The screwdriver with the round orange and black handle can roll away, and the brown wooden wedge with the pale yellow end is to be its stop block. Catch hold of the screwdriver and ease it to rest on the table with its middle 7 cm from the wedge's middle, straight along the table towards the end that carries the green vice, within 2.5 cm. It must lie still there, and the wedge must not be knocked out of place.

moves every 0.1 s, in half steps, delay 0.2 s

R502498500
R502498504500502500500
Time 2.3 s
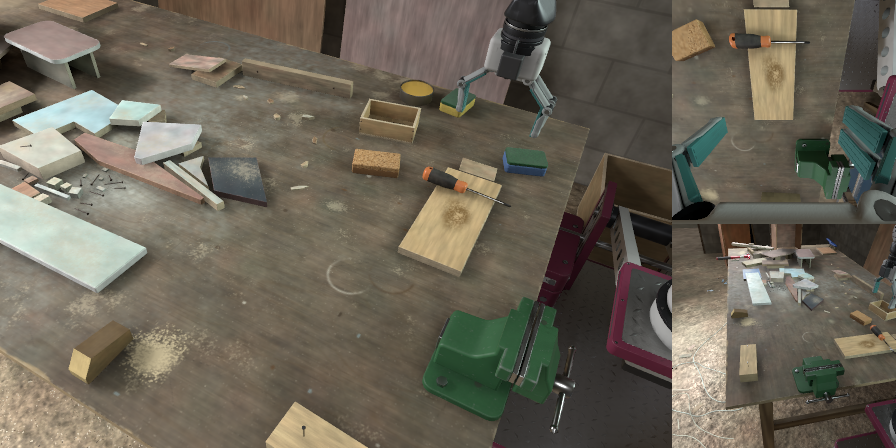C544 R575618438501600500588499453120e634528381

R499500508500506498497
R497508514502512496500
R494514520503520494500
R494520528503528490500
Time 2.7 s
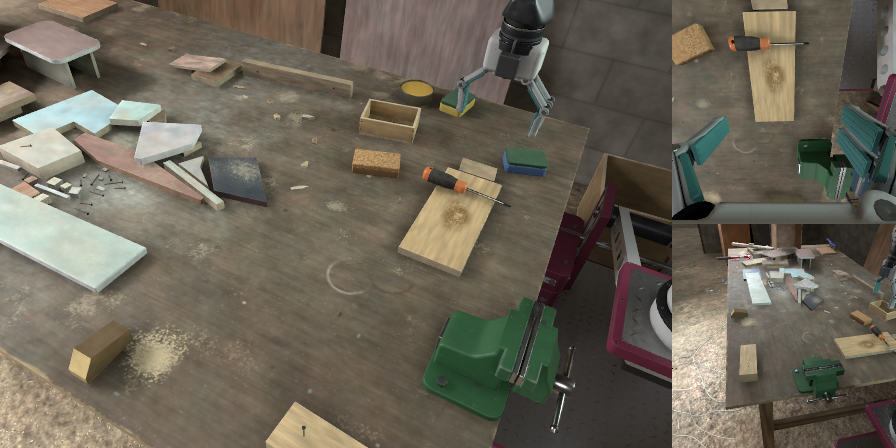C544 R574618439502600500587498450117e633528382

R493524532503532488497
R493526532503532490500
R491526531505534490500
R491528531505534488500
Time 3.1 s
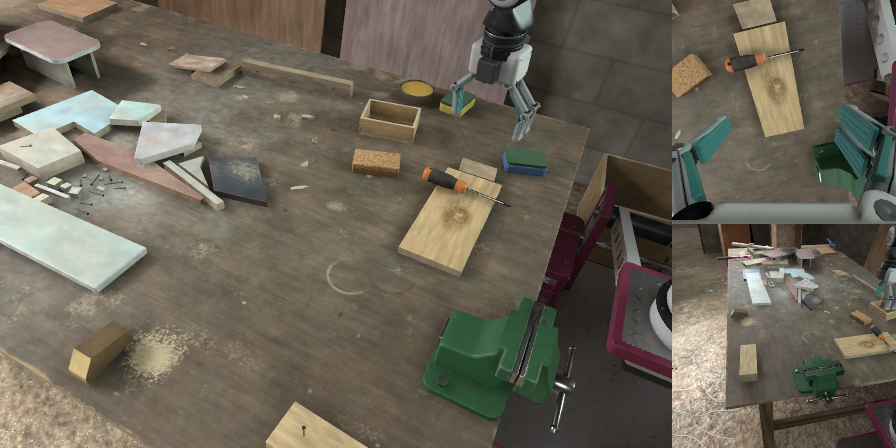C544 R573623445509600501574494433114e625531384

R491530529503534488500
R493530530503534490500
R493530530505534490496
R494530528505534488500
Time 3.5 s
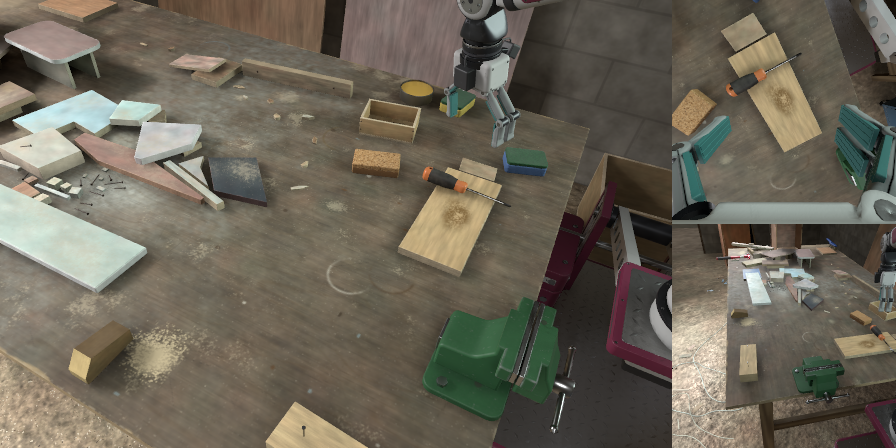C544 R571630452518598500553490416114e613537388

R494530528505534488495
R494532528503534488500
R494532528503532490500
R495532528505532490500
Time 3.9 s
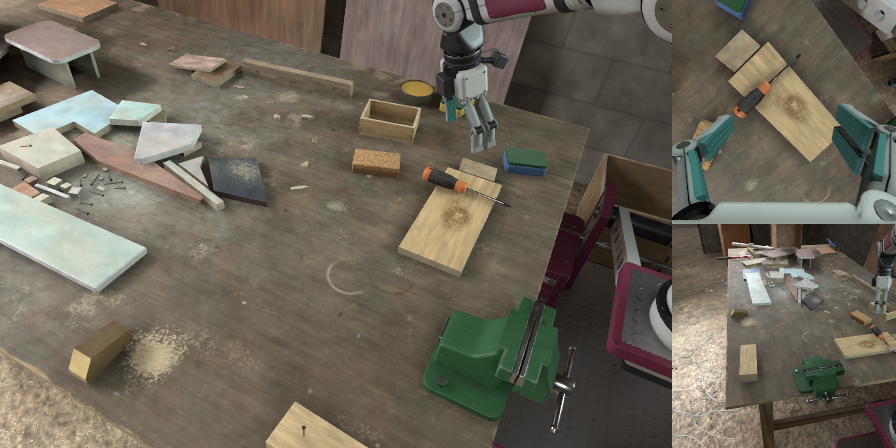C544 R569637458527596497528489405109e602545393

R496532524505534490497
R494532524503534488500
R496534524503534488500
R496534524505534490500
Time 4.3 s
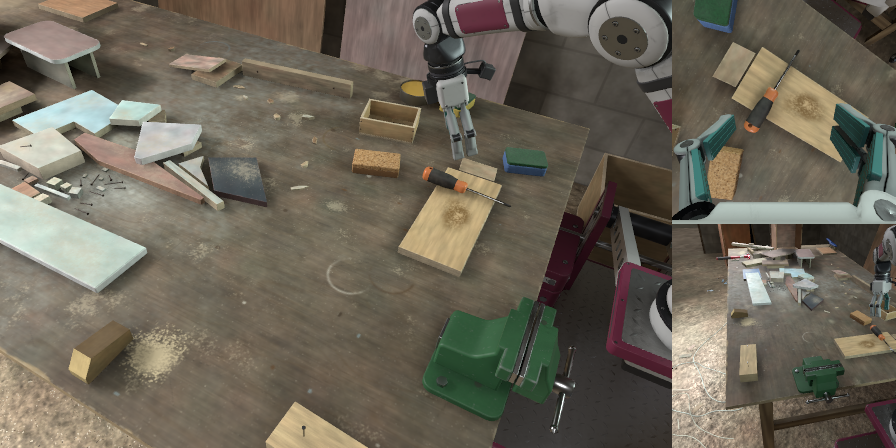C544 R567645464533594492502491400106e593554399

R494534522505532490497
R496534522503532488500
R496536520503534488500
R497534516503530490500
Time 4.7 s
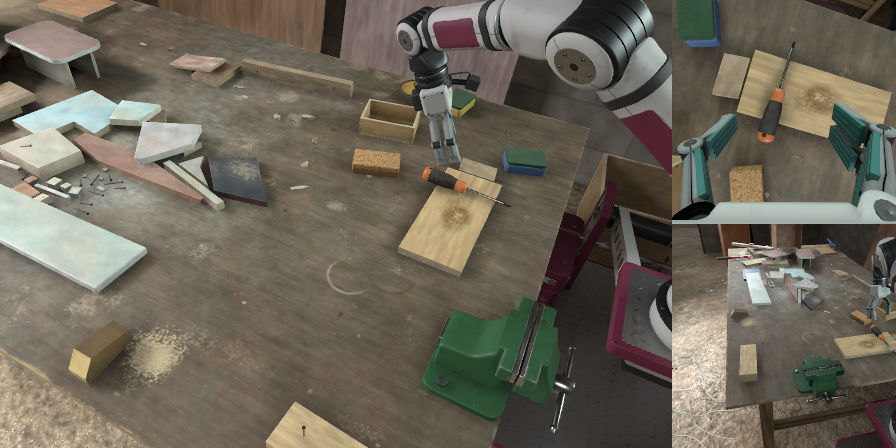C544 R566653469539591485476495403103e586566406

R499526512503524494497
R499518508502518496500
R500510504502512498500
R502504502500506498500
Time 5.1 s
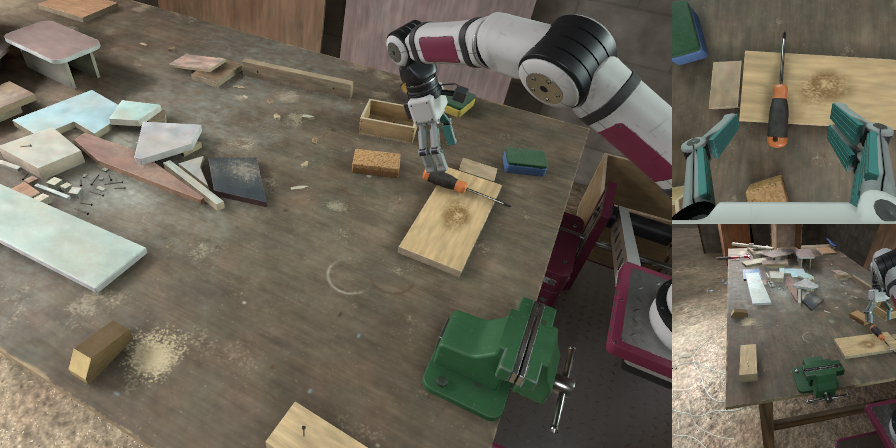C544 R565660472541589479456499410100e582577412

hold
R502498500
hold
hold
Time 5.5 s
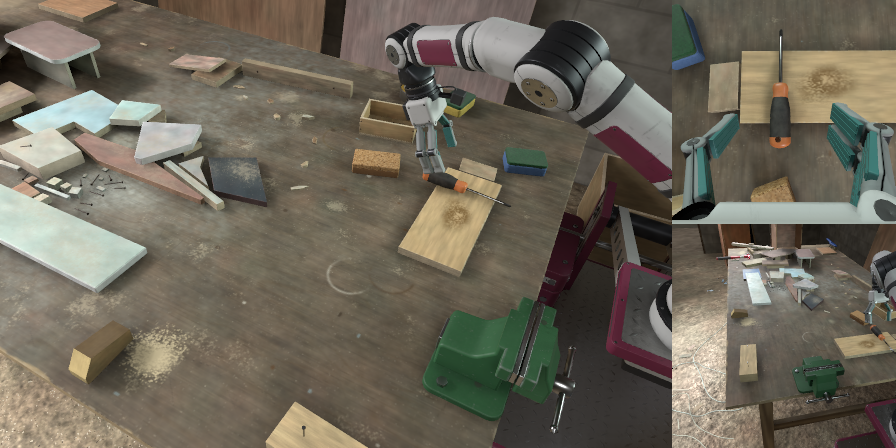C544 R565662472541588477452500412100e581580414

hold
hold
R502492500
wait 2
R504498500
hold
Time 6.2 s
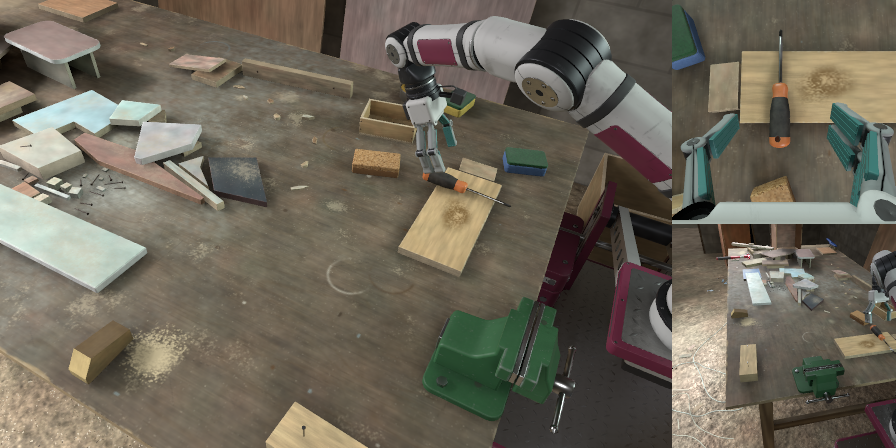C544 R565661472541588477452500412100e581579414

R502498500500500500477
R502504502
R502512504500500500460
R501526506500500500477
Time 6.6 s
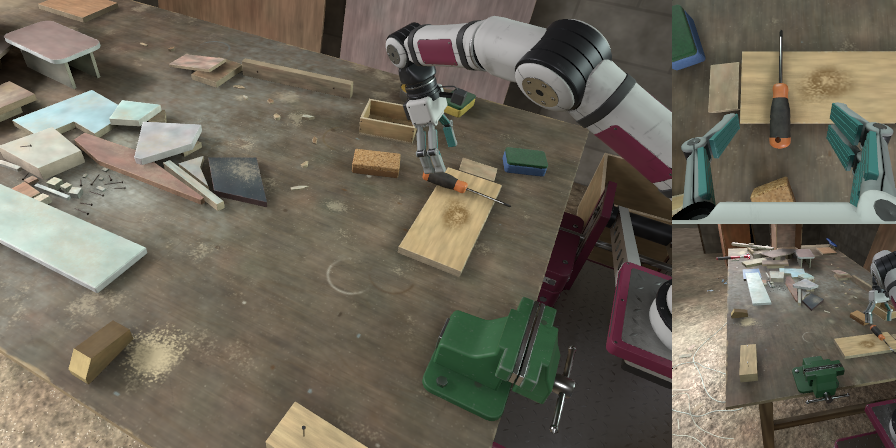C544 R565662472541588477452500412095e581579414

R501540506
R501544506
R501538506
R502532504
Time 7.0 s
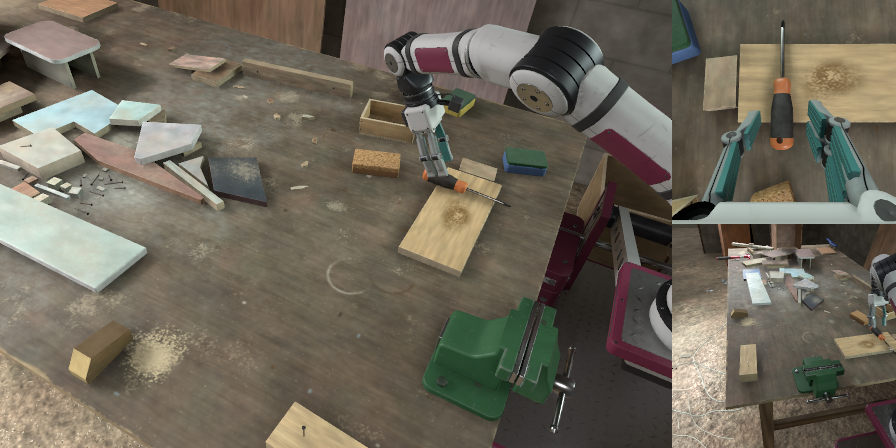C544 R565668473542588477452500412054e580583415

R502524502
R502514500
R502506500
hold
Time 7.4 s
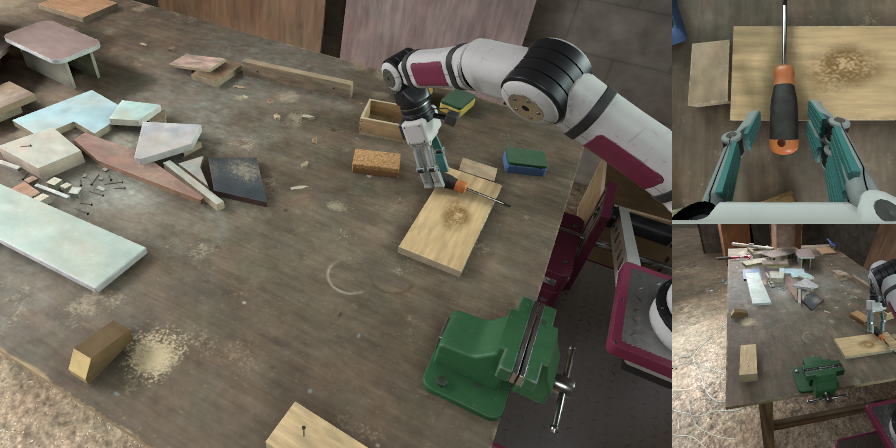C544 R565676474542588477452500412054e579588417

R502498500
R502496500500500502466
hold
hold
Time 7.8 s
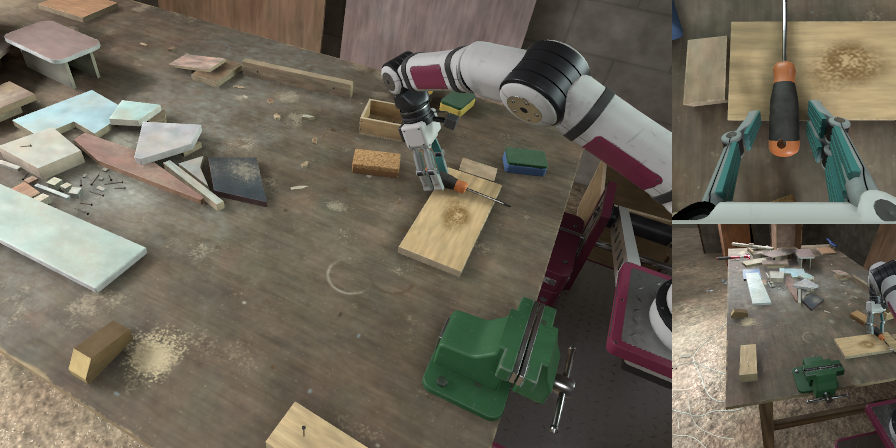C544 R565677474542588477452500412054e579588417

hold
hold
hold
hold
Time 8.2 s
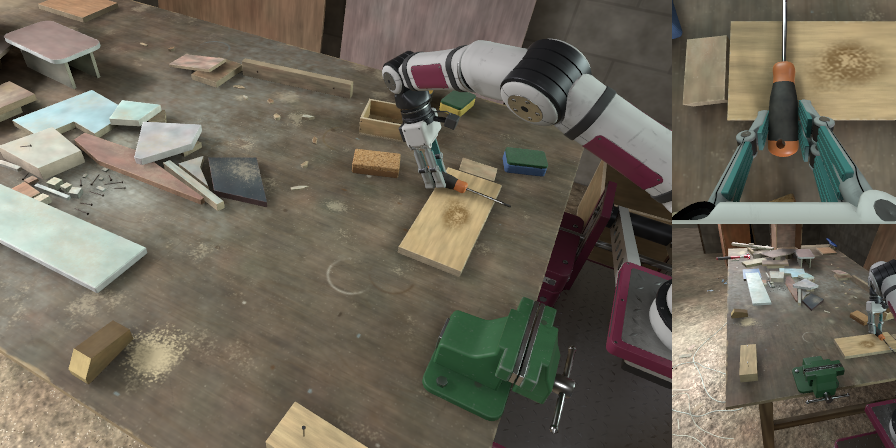C544 R565677474541588477452499412032e579588417

hold
R500488498
R497476494502502500500
R484464480500510502500
R469458465500518502500
R451462447500526504500
R436470432497534506500e489490467
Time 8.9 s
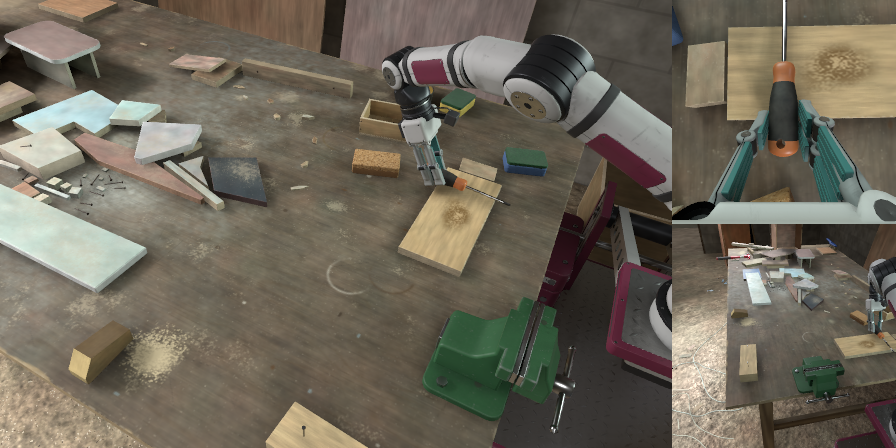C544 R563673472540589476449500414032e580585416

R430478425497536506500e487492465
R429484423497536506500
R429488423497538508500
R429490423499538508500
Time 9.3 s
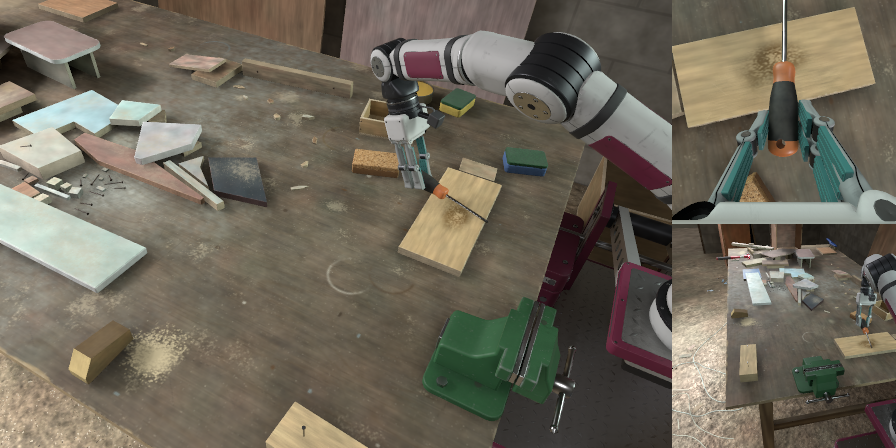C544 R549667459530590468431498428032e577582409

R426490425499536508500
R425492423497536508500
R428494427497536506500
R428494425499536506500
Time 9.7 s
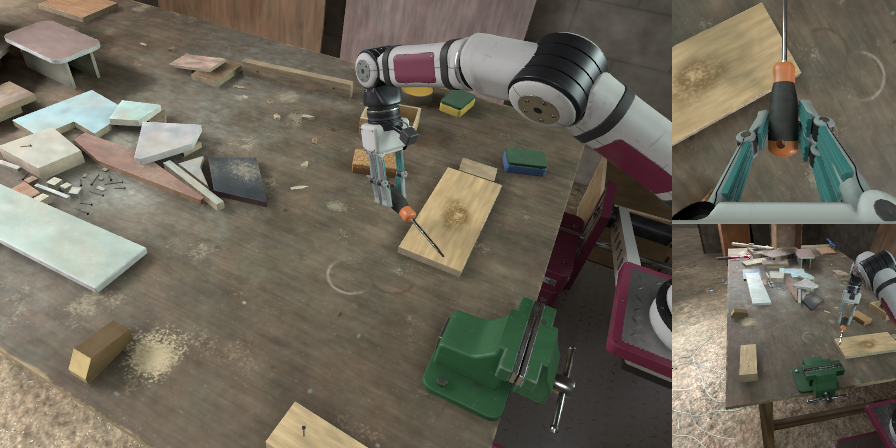C544 R533665442515591462414494450032e576579401

R426494425499536508500
R426494427499536508500
R426494427499538508500
R428494427499536508500e493496447
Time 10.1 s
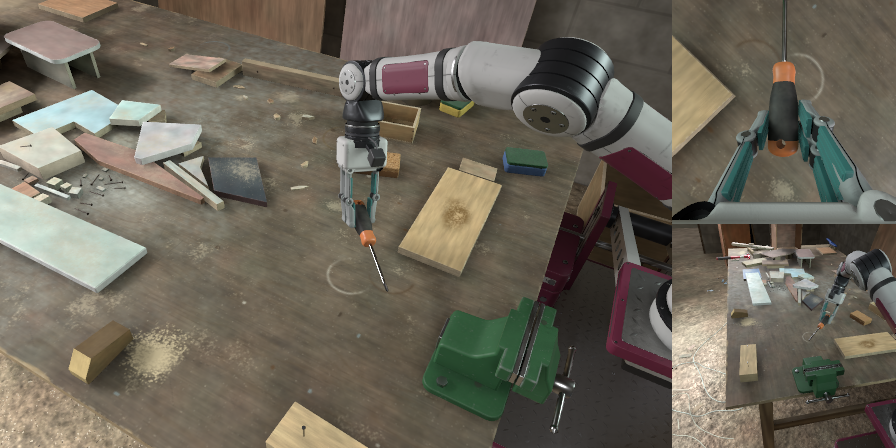C544 R516665426500591459404489475032e574577393

R426494425499536508500
R426496427499536508500
R426494427499538508500
R426494427499536508500
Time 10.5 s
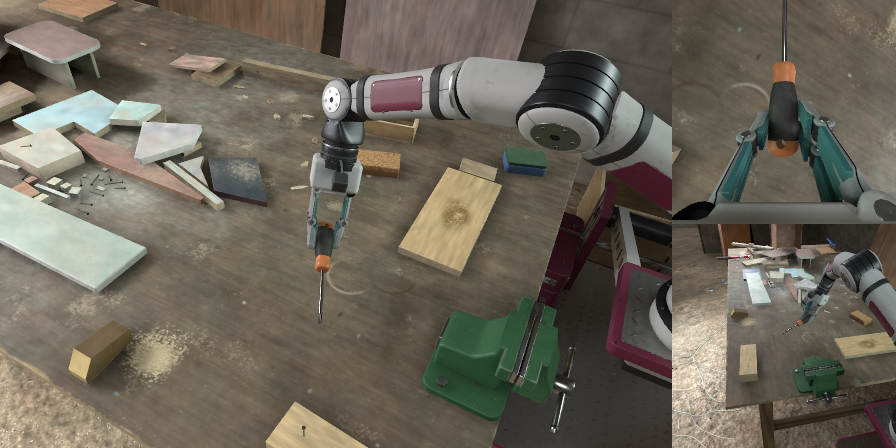C544 R499665410485591461401485503032e572576382

R426494427499536508500
R426494427499536508500
R426494427499536508500
R426494427499536508500
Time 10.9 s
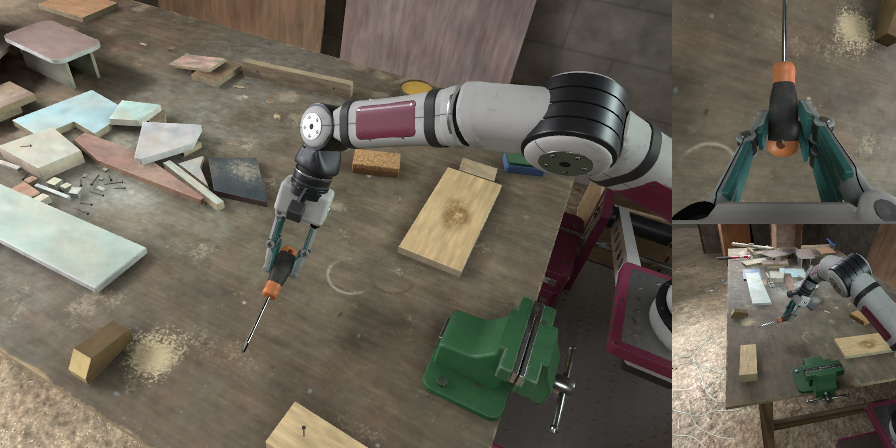C544 R482665394470590467407480530032e570577371

R426494429499538508500
R426494429501538508500e489544439
R428494429501536508500e487554445
R428492429501534508500e488562457
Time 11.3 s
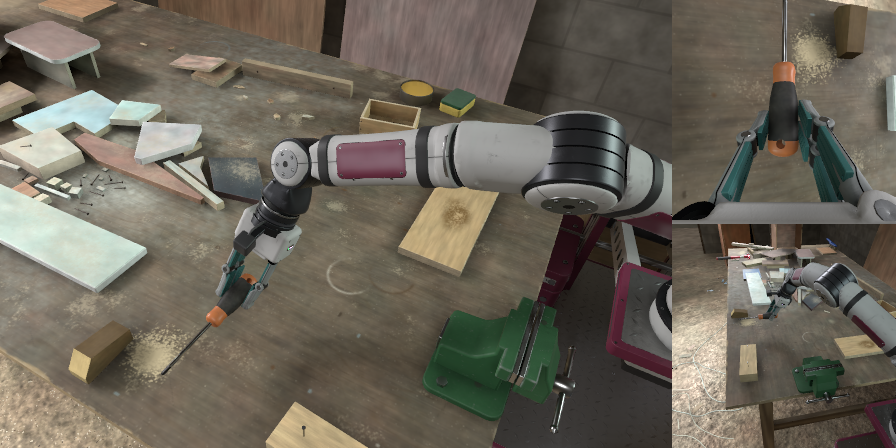C544 R465664378458588477420477555032e568583360

R437492440499530508500e487564471
R452492454499524508500
R469494469499516506500
R482494480500508504500
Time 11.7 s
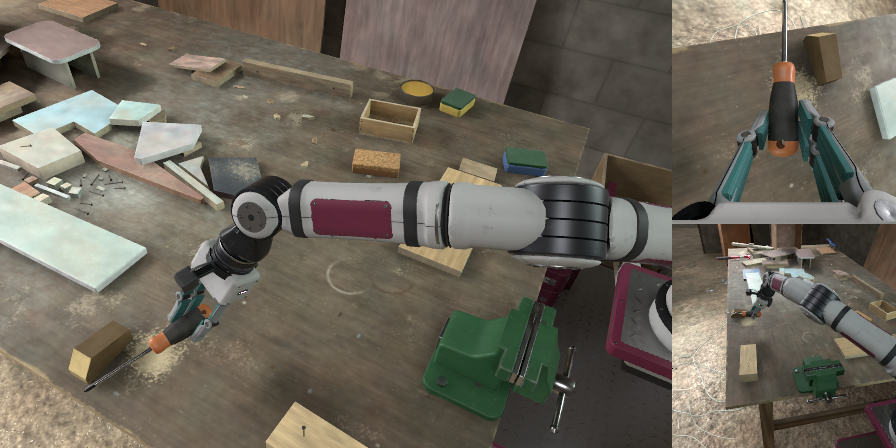C544 R449664364450586490438473574032e565596350

hold
hold
R502496502
hold
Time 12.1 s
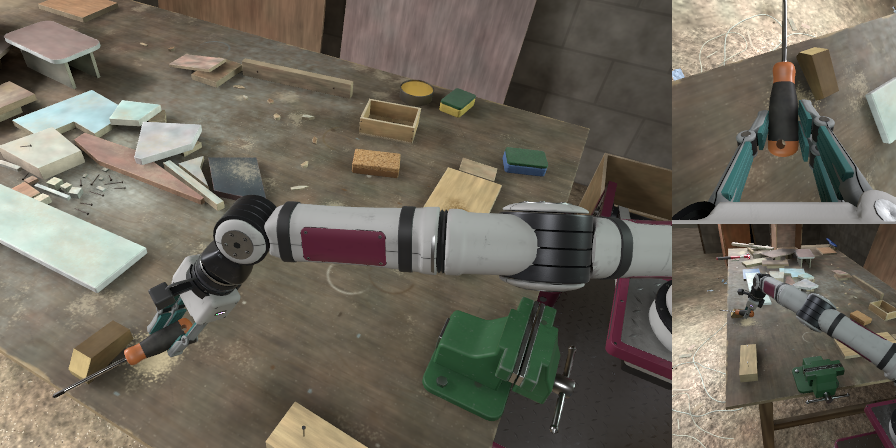C544 R444664359447585494445472578032e564603350

hold
R500502504
R499510508
R497528512
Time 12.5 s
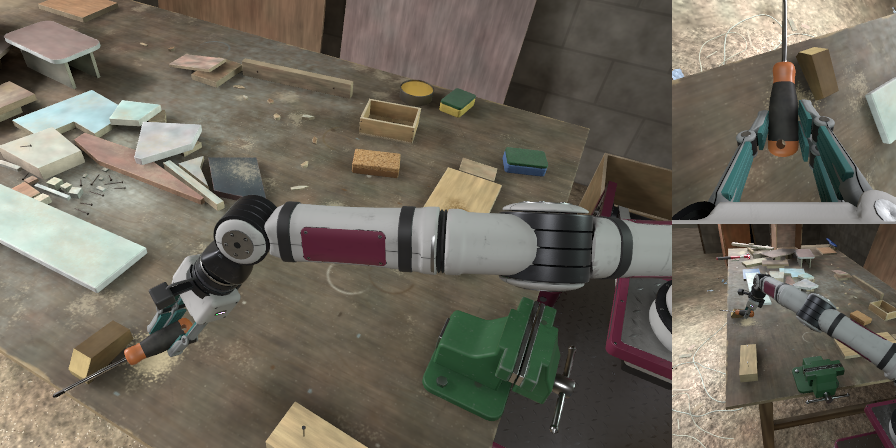C544 R444664359447585494445471578032e563603350

R495538516
R495544516498502500500
R495540512
R497532508
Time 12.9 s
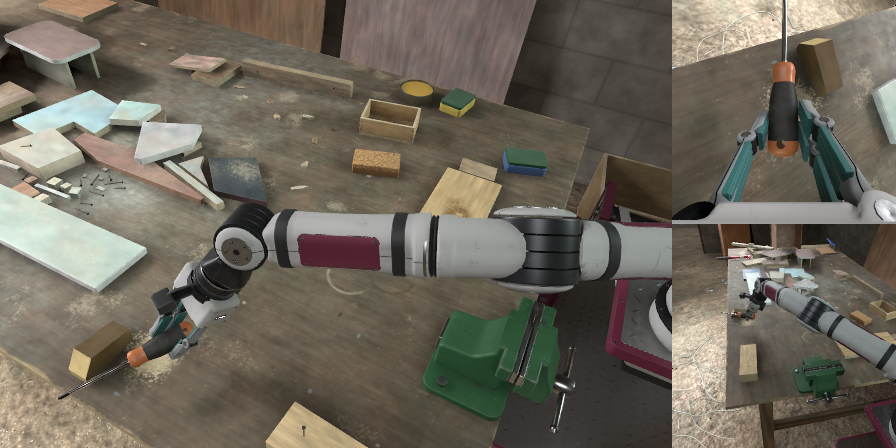C544 R443672362448585494445472578032e562609354

R500522502500500502500
R502514500
R502508500
R502504502
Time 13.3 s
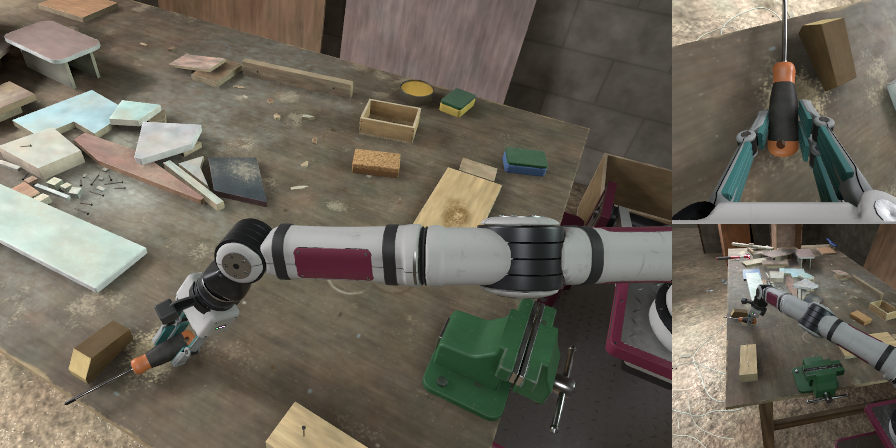C544 R442679363448585494445472579032e561613355

R502502502
hold
hold
R502502500502500500510
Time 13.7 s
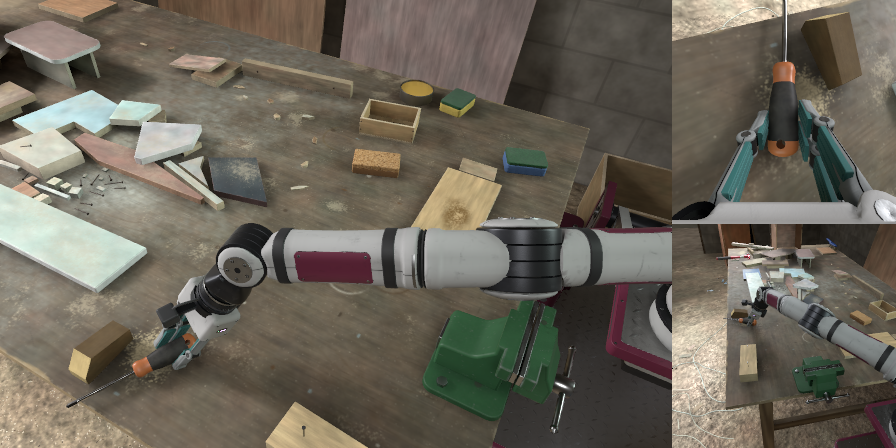C544 R442680363447585493445472579032e561614355

R502500500502500500508
R502498500
hold
R502498502500500500504
R502498502500500500508
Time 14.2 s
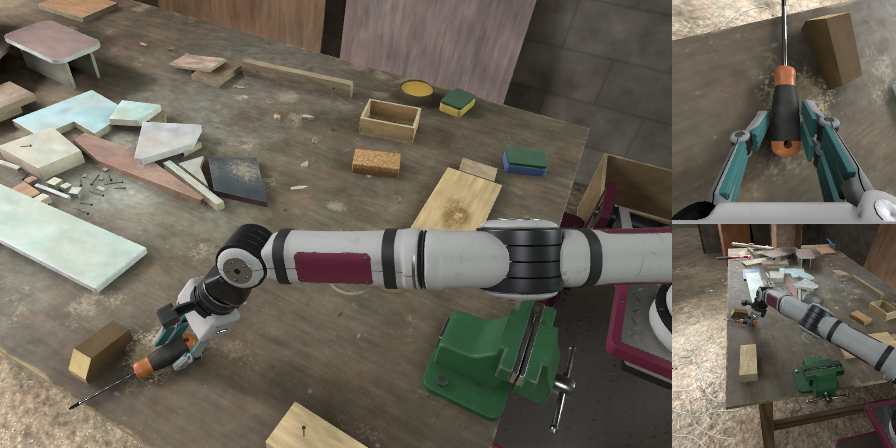C544 R442680363447585494445472579039e561614355

R504496500
hold
R506490501
R510484503
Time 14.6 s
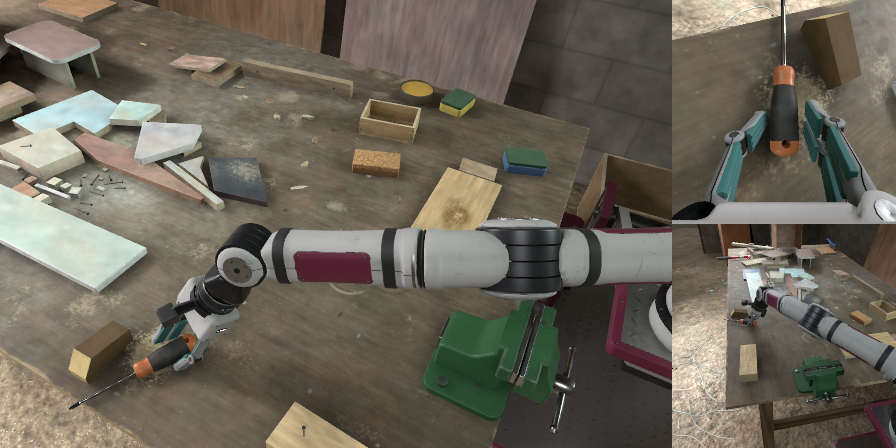C544 R442680363447585494445472579047e561614355

R514470503
R520456502
R524440504
R526428504500500500515
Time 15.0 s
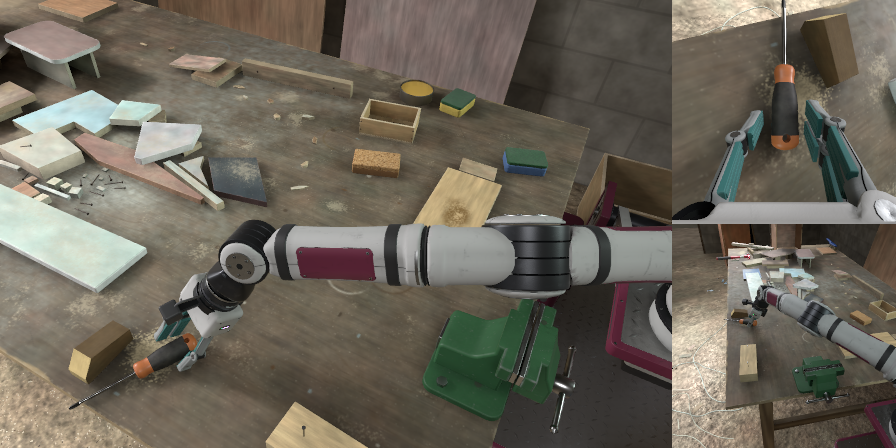C544 R444678363447585494445472579048e562609352

R522428504
R516434501
R510452501
R506468503
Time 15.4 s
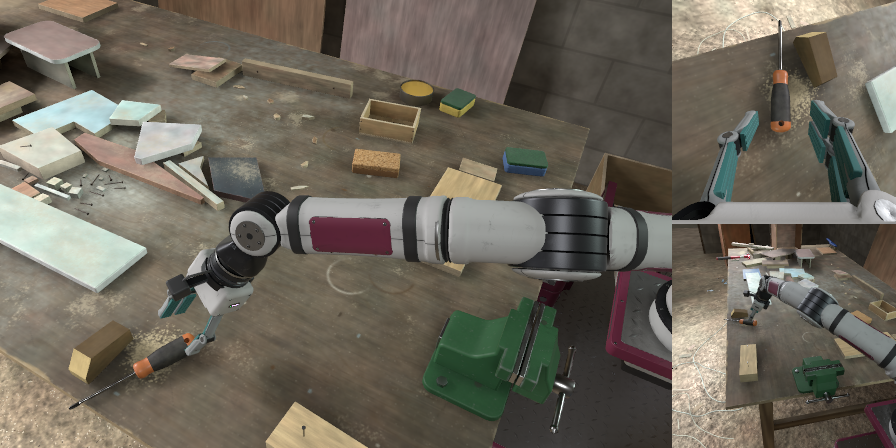C544 R448664364447585494445472579064e566596348

R504482502
hold
hold
hold
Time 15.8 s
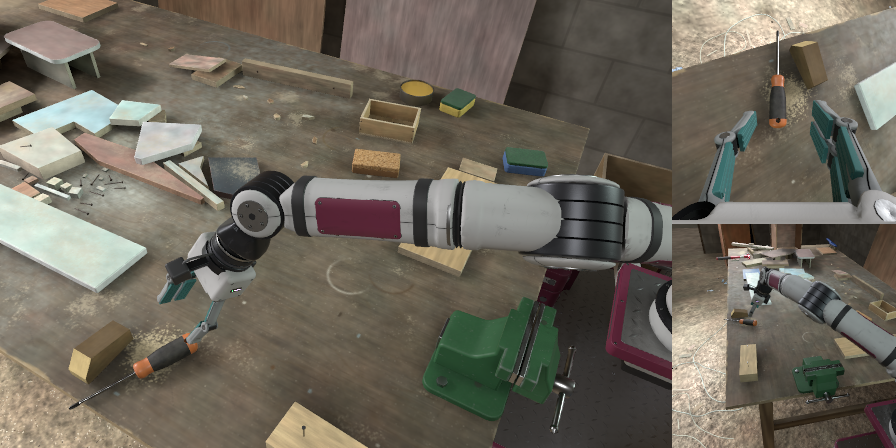C544 R450657364447585494445472579063e567592348

hold
hold
hold
hold
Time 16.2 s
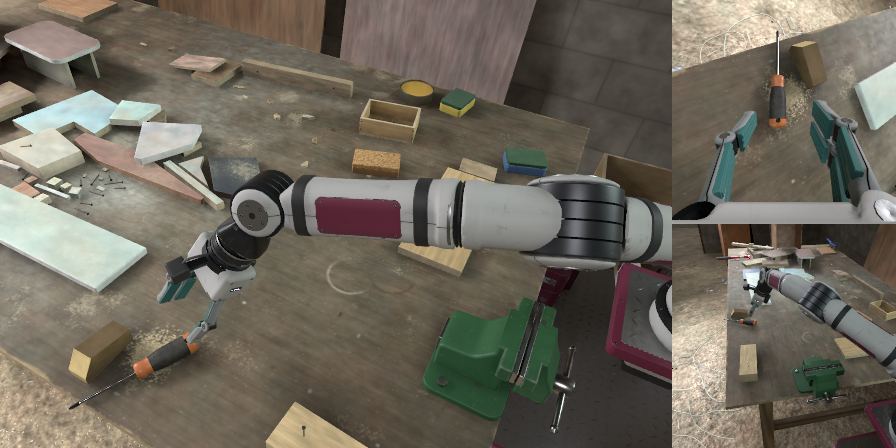C544 R450657364447585494445472579063e567592348

hold
hold
hold
hold
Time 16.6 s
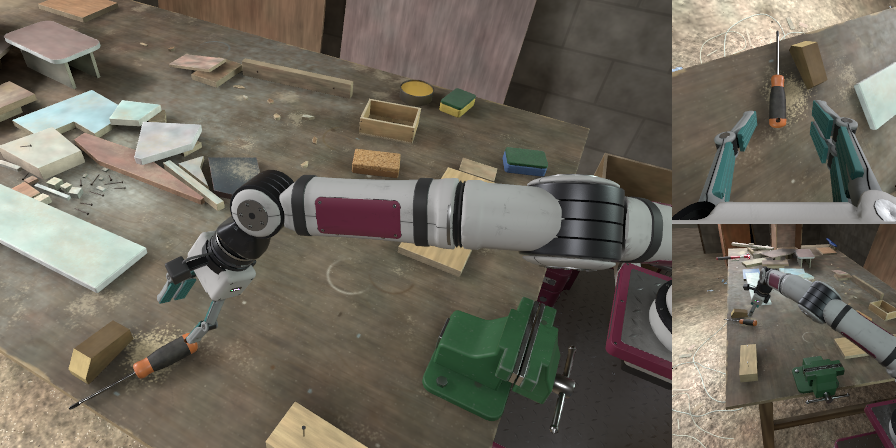C544 R450657364447585494445472579063e567592348

done
